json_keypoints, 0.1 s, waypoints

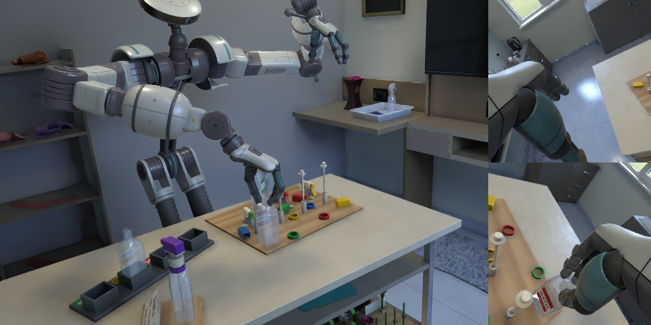R 771 -236 155, 0 0 -100, 87 50 0, 17, tips 21 38 153, 34 75 155, 9 76 154. L 544 365 468, 0 0 -100, -100 0 0, 119, tips 21 14 152, 30 -130 154, 6 -130 154. Base. Camera 1637 -1059 656, -72 63 -31, 68 73 -9
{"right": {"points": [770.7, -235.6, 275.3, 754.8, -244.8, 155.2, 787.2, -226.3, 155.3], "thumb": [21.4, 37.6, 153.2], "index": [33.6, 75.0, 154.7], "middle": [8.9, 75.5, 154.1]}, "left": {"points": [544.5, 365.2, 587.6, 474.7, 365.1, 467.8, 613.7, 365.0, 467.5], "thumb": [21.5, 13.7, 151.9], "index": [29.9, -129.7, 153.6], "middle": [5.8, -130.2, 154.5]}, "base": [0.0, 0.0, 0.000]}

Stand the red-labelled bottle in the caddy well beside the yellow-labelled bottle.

{"right": {"points": [759.1, -254.8, 288.3, 750.8, -259.7, 168.2, 768.2, -249.7, 168.3], "thumb": [22.5, 52.6, 149.2], "index": [32.6, 69.0, 152.7], "middle": [8.9, 69.5, 152.1]}, "left": {"points": [544.7, 364.9, 587.5, 475.2, 364.9, 467.5, 614.2, 364.9, 467.5]}, "base": [0.2, 0.2, 0.000]}
